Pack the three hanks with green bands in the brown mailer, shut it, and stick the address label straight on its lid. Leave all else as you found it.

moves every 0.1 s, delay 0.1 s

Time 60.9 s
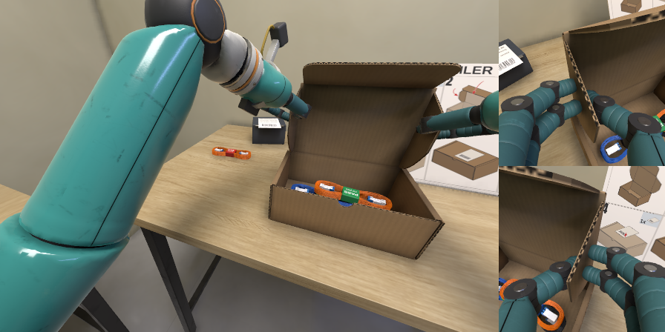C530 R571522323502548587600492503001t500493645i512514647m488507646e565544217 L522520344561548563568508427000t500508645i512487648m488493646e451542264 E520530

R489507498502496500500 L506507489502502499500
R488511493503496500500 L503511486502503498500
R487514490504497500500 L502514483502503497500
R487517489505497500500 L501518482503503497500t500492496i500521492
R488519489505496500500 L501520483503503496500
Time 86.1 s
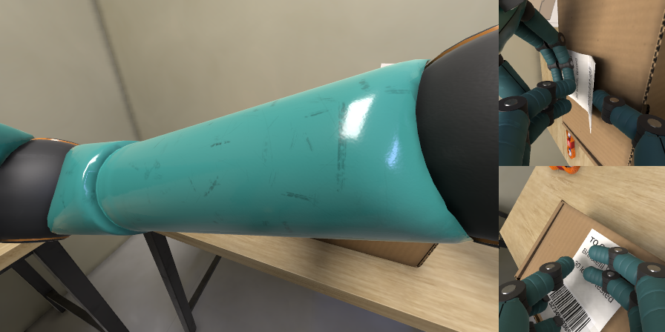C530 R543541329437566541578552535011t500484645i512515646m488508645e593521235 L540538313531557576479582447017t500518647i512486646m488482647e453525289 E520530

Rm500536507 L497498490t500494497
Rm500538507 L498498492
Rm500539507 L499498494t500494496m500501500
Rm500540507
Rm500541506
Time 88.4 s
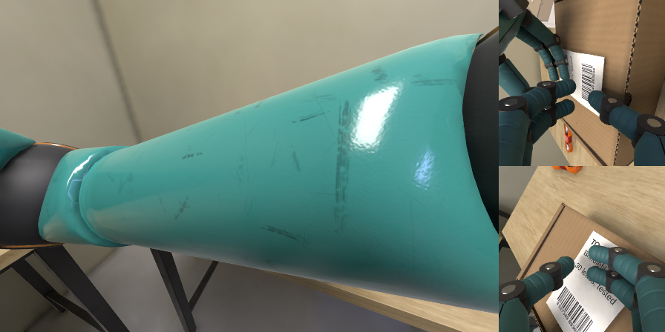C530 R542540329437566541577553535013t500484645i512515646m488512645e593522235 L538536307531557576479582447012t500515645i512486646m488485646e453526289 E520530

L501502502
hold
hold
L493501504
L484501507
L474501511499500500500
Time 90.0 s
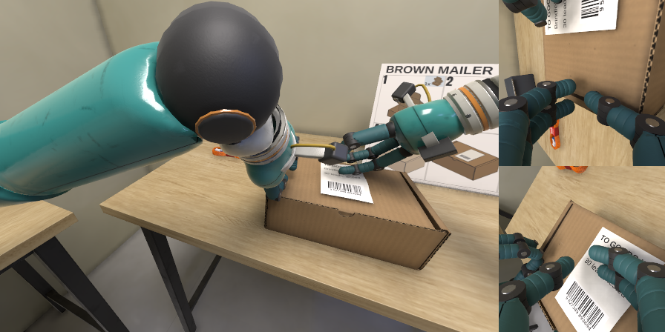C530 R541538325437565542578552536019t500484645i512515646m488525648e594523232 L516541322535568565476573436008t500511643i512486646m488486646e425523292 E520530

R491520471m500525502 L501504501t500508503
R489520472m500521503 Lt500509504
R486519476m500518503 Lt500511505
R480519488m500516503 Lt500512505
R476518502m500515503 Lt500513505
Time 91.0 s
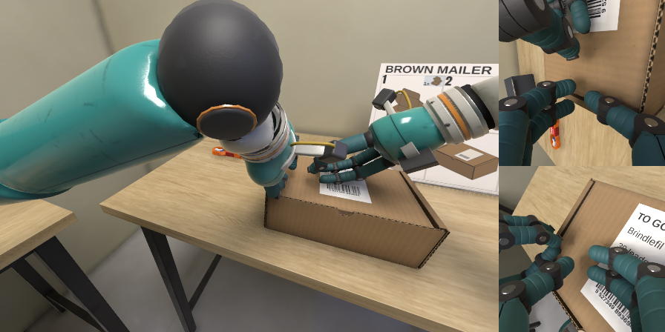C530 R531540320438567540578552535013t500484645i512515646m488513646e590525232 L516541322535568565476573436008t500511644i512486646m488486646e425523293 E520530

R513508530m500526506 Lt500517504
R516508527m500527506
R519508521m500528505 Lt500517504
R524509508m500528504 Lt500517504
R529510496m500529504 Lt500518504
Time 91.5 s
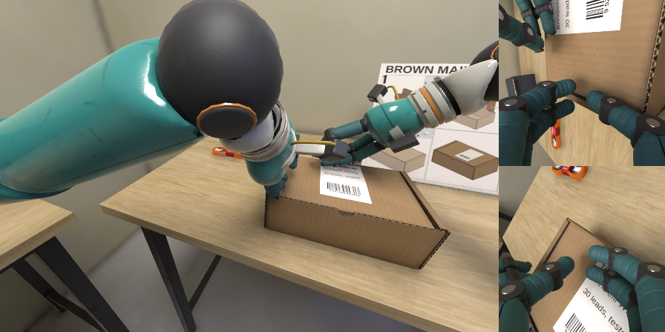C530 R538540336437566540577553535012t500484645i512515646m488511647e588519242 L516540323535568565476573436011t500513645i512486646m488486646e425523293 E520530

R531510488m500529504
R527511483m500529504
R515511478 Lt500518504
R501512473m500528504 Lt500518505
R493513469m500527504 Lt500519505
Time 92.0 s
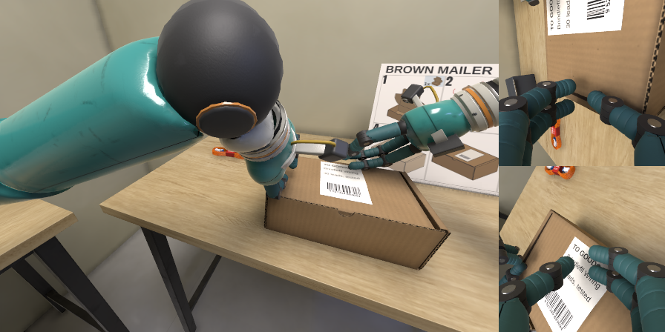C530 R549539330437566541578552535014t500484645i512515646m488515647e595520235 L516540322535568565476573436012t500514645i512486646m488486646e425523293 E520530

R491514467e507512474
R490515467m500522503
R489514467m500520503
R489511470m500519503
R491507476m500517503 L500506499
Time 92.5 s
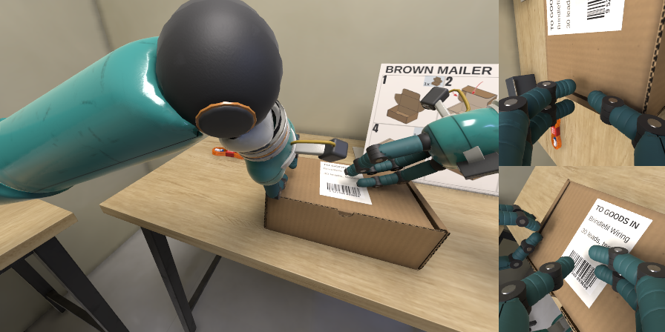C530 R544539315438566542578551535017t500484645i512515646m488521648e598525223 L516540322535568565476573436012t500515645i512486646m488486646e425523293 E520530

R495500485m500516504 L500497499
R498495493m500513503 L500489499
R500496498m500509502 L501490499t500515503
R501498500m500503501 Lt500507501
Rm500497500 Lt500500499
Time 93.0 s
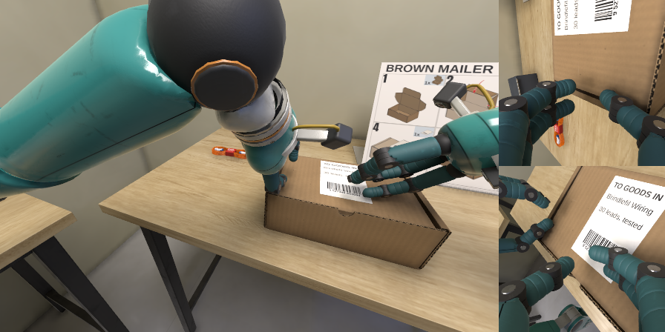C530 R542536308437567540578552534022t500484645i512515646m488531650e599526219 L516536322534568564476573436026t500529649i512486646m488486646e426522294 E520530

Rm500489498 Lt500496499
R500502499m500485496 L500502500t500489498
Rm500487496 Lt500488497
L499503499t500489497
Rm500496499 L499503498t500494498
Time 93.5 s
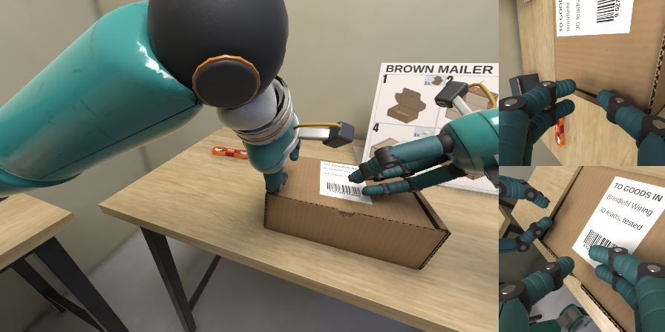C530 R542536308437567540578553534016t500484645i512515646m488519648e599525219 L516536322534568564476573436019t500522647i512486646m488486646e426522294 E520530

hold
hold
hold
R503496499t500492500i500508500m500508500 L498496501t500508500i500491500m500492500
R507488498500500500500t500484500i500516500m500516500 L494488502500500499500t500516500i500483500m500483500
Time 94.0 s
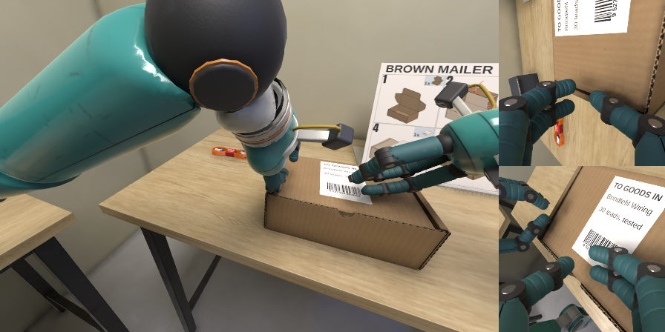C530 R542536308437567540578553534014t500484645i512515646m488515647e599525219 L515536322534569564476573436014t500516645i512486646m488485646e426522293 E520530

R514479495502501499500t500483500i500517500m500517500 L487478504499499496500t500517500i500482500m500482500
R521474493504501498500 L481473507498498493500
R527472491508502497500 L474471509498496488500m500494500e470492498
R532472490510504495500 L470471510497495485500
R535472489512505494500 L469473510497495484500
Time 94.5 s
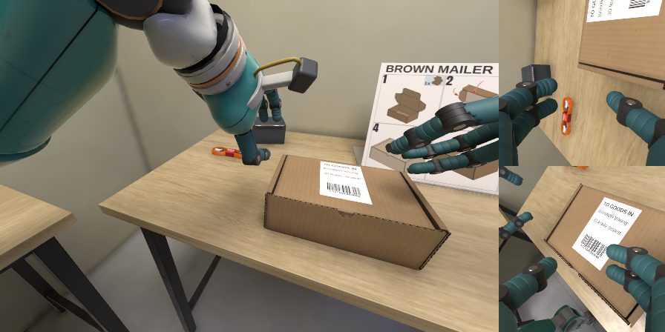C530 R553523305441565548581546536049t500466646i512532646m488533647e605521216 L506522325541565564489573433049t500534645i512468646m488467647e417519294 E520530

R535472489512504495500 L472476510497496485500
R533475490511504495500 L479482508498497488500
R529478492510503496500 L487489505499498492500
R522484494507502497500 L494496502
R515490496505502498500 L498499501
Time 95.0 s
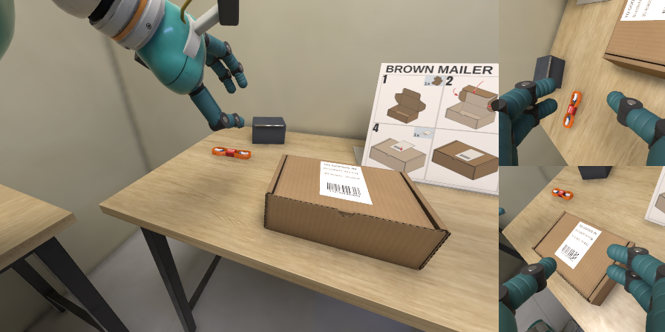C530 R571509300451559564587531538050t500466646i512533646m488533647e613516203 L494512329551558564508571430050t500534645i512467646m488467647e402517288 E520530

R507495498
hold
hold
hold
hold
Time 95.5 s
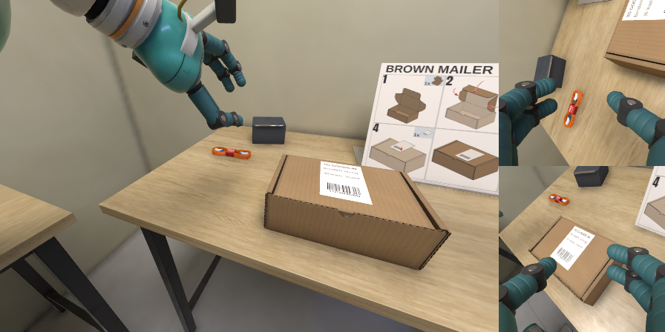C530 R573507299453557567588528538050t500466646i512533646m488533647e614516200 L494512329550557564508571430050t500534645i512467646m488467647e401517288 E520530

hold
L500500500
hold
hold
L500500500
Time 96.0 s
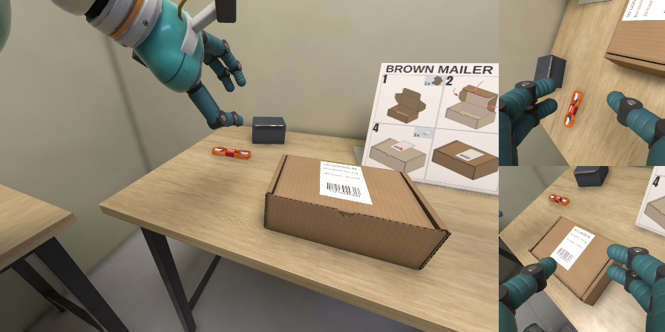C530 R573507299453557567588528538050t500466646i512533646m488533647e614516200 L494512329550558564508571430050t500534645i512467646m488467647e401517288 E520530

hold
hold
hold
hold
hold
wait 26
done
